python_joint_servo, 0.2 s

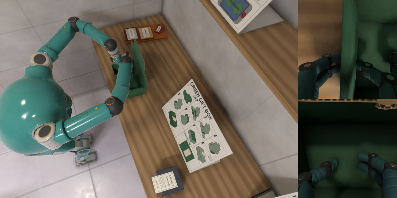R joints 129 29 -90 71 106 -82 -24, 549 52 868, 1 0 -100, -3 100 0, 36, tips 0 -26 144, 12 27 145, -12 28 145. L joints 108 72 -70 108 -91 82 -30, 544 188 874, 19 -7 -98, -4 -100 6, 24, tips 0 23 145, 12 -17 145, -12 -17 145. Torso joints 364. Base. Camera 399 -647 1979, 19 44 -88, 94 -35 3
right.servo_j([2.258, 0.512, -1.571, 1.238, 1.847, -1.432, -0.426])
right.gripper.move(0.036)
right.move_thumb(0.000, -0.026, 0.144)
right.move_index(0.012, 0.027, 0.145)
right.move_middle(-0.012, 0.028, 0.145)
left.servo_j([1.888, 1.261, -1.220, 1.890, -1.596, 1.425, -0.527])
left.gripper.move(0.024)
left.move_thumb(0.000, 0.023, 0.145)
left.move_index(0.012, -0.017, 0.145)
left.move_middle(-0.012, -0.017, 0.145)
torso.move(0.364)
base.move(0.000, 0.000, 0.000)

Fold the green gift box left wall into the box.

right.servo_j([2.242, 0.499, -1.587, 1.230, 1.838, -1.432, -0.427])
right.gripper.move(0.044)
right.move_thumb(0.000, -0.031, 0.145)
right.move_index(0.012, 0.030, 0.147)
right.move_middle(-0.012, 0.030, 0.147)
left.servo_j([1.865, 1.297, -1.191, 1.884, -1.555, 1.383, -0.570])
left.gripper.move(0.008)
left.move_thumb(0.000, 0.008, 0.140)
left.move_index(0.012, -0.010, 0.143)
left.move_middle(-0.012, -0.011, 0.143)
